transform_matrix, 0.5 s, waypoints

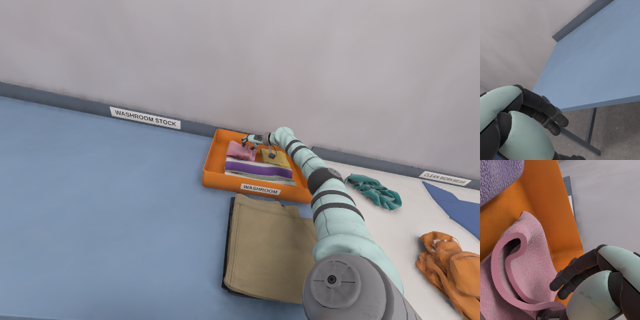R 632 -650 849, 46 -23 -86, 80 54 28, 24, tips 13 21 105, 17 57 105, 3 58 105. L 500 401 1014, 18 0 -98, -98 1 -18, 36, tips 13 -15 105, 17 -63 105, 3 -63 105. Base. Head -46 23. Camera 214 -67 1246, 50 -66 -56, -68 -70 21
right matrix: -0.395 0.796 0.459 0.632 0.810 0.538 -0.234 -0.650 -0.433 0.280 -0.857 0.849; gripper: 0.024; thumb: 0.013 0.021 0.105; index: 0.017 0.057 0.105; middle: 0.003 0.058 0.105
left matrix: -0.010 -0.984 0.176 0.500 -1.000 0.010 -0.001 0.401 -0.001 -0.176 -0.984 1.014; gripper: 0.036; thumb: 0.013 -0.015 0.105; index: 0.017 -0.063 0.105; middle: 0.003 -0.063 0.105
base: 0.000 0.000 0.000
head: -0.798 0.401

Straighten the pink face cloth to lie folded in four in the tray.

right matrix: -0.380 0.783 0.492 0.633 0.828 0.525 -0.197 -0.648 -0.413 0.332 -0.848 0.841; gripper: 0.023; middle: 0.003 0.057 0.105
left matrix: -0.010 -0.984 0.176 0.500 -1.000 0.010 -0.003 0.401 0.001 -0.176 -0.984 1.013; index: 0.017 -0.064 0.105
base: 0.000 0.000 0.001
